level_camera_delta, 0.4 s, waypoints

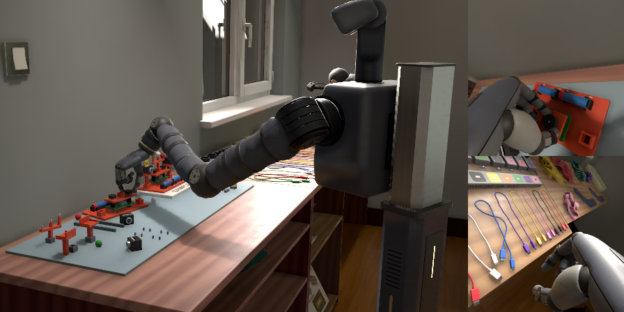R 377 340 2174, 9 100 2, -9 -1 100, 13, tips 15 27 124, 15 66 126, 7 44 74, -10 40 66, -22 39 60. L -324 478 1712, 0 100 0, 97 0 26, 10, tips 15 -29 124, 15 -65 126, 6 -43 74, -10 -40 66, -21 -39 60. Base. Camera 551, 0 21 98, 100 -2 0

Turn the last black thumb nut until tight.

R500500500500500500499t500500500i500500500m500500500r500500500l500500500 L501504498499598499490t500490497i502515496m500500498r500500498l500500498 B500500500
